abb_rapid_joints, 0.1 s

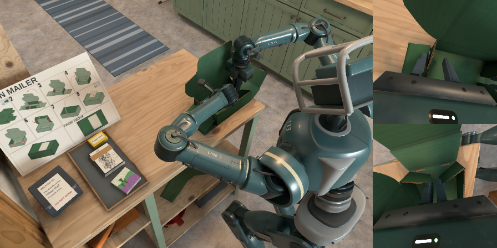R joints 113 28 -102 97 -70 87 -24, 450 -88 913, 1 1 -100, -100 -1 -1, 9. L joints 110 36 -101 123 -116 77 -87, 475 88 904, 62 -6 -78, -1 -100 7, 40. Torso joints 243. Base. Camera -90 663 1761, 48 -41 -77, -67 -75 -2
T_ROB_R: MoveAbsJ [113.3,27.6,-101.6,96.6,-70.0,87.0,-23.8], vmax, fine, tool0;
T_ROB_R: g_MoveTo 9.2;
T_ROB_L: MoveAbsJ [109.6,36.1,-101.2,122.9,-115.5,76.8,-87.4], vmax, fine, tool0;
T_ROB_L: g_MoveTo 40.0;
Set_torso [242.7];
Set_base [0.0,0.0,0.0];

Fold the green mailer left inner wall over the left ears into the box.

T_ROB_R: MoveAbsJ [112.6,27.5,-102.1,96.5,-70.4,86.5,-24.0], vmax, fine, tool0;
T_ROB_R: g_MoveTo 9.7;
T_ROB_L: MoveAbsJ [108.2,34.3,-103.6,121.5,-116.5,78.0,-88.3], vmax, fine, tool0;
T_ROB_L: g_MoveTo 40.3;
Set_torso [241.6];
